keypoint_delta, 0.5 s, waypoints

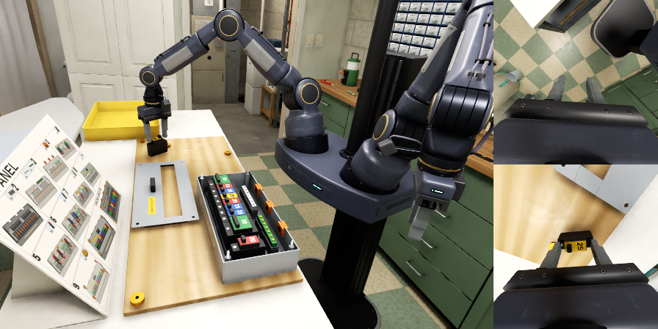R -311 448 1075, 0 100 0, -67 0 -74, 58. L 339 347 466, 0 100 0, 42 0 91, 41. Base. Camera 532, 3 45 89, 100 -6 0

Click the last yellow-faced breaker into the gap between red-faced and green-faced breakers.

R501510500472501470526500529 L500500500 B500500500
